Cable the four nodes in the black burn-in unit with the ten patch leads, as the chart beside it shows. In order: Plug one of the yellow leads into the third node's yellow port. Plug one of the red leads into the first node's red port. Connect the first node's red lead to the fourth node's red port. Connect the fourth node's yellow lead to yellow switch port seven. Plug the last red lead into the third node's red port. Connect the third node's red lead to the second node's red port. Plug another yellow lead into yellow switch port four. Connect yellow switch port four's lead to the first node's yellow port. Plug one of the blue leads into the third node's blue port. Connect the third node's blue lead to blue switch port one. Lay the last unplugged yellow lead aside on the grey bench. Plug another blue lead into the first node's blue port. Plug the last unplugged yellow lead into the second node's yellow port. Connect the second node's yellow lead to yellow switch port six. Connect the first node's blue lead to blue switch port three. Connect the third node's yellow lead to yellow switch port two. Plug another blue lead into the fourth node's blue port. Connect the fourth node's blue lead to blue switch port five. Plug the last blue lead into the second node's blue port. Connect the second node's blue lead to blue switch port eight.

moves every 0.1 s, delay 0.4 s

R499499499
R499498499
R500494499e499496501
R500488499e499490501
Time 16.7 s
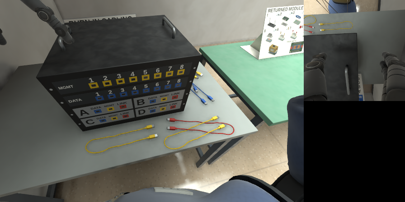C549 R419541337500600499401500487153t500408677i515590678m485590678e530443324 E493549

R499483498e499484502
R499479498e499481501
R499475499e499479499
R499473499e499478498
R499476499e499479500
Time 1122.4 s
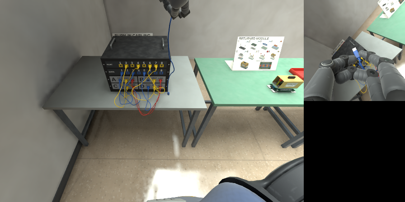C546 R518531395511556582560562449000t500495669i515521678m485475619e604439308 E486546

B511556501
B510550501
B508543501
B506533501
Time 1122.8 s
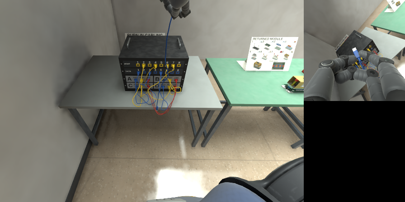C546 R519530395511556582560562449000t500495669i515521678m485475619e605439308 E486546

B505523501
B503513501
hold
hold
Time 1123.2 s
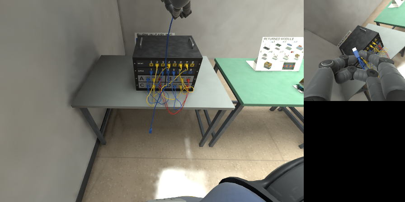C546 R519530395511556582560562449000t500495669i515521678m485475619e607439307 E486546

hold
hold
hold
R497498498
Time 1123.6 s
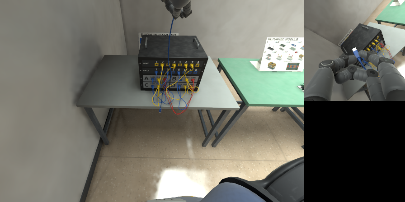C546 R520530395511556582560562449000t500495669i515521678m485475619e607439307 E486546

hold
hold
hold
R499499498
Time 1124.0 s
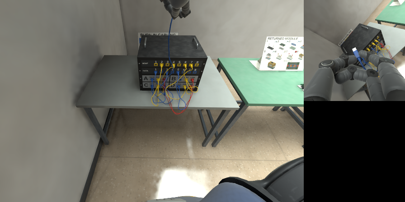C546 R519530395511556582560562449000t500495669i515521678m485475619e604439307 E486546

hold
hold
hold
hold
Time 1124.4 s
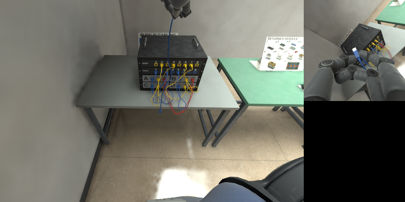C546 R519530395511556582560562449000t500495669i515521678m485475619e605439307 E486546

hold
hold
hold
hold
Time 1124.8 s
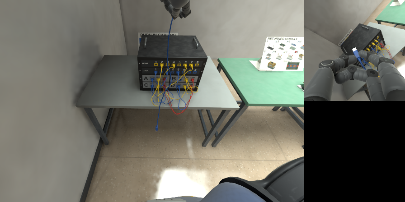C546 R519530395511556582560562449000t500495669i515521678m485475619e605439307 E486546

hold
hold
hold
hold
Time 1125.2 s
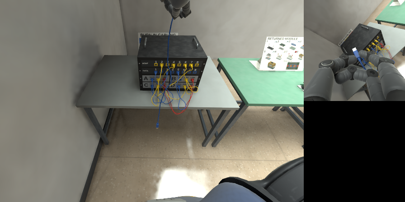C546 R519530395511556582560562449000t500495669i515521678m485475619e605439307 E486546

hold
hold
hold
hold
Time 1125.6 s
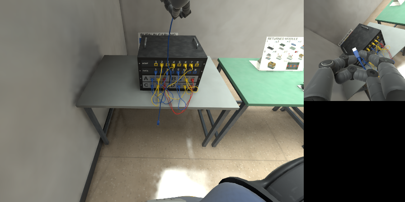C546 R519530395511556582560562449000t500495669i515521678m485475619e605439307 E486546

hold
hold
hold
hold
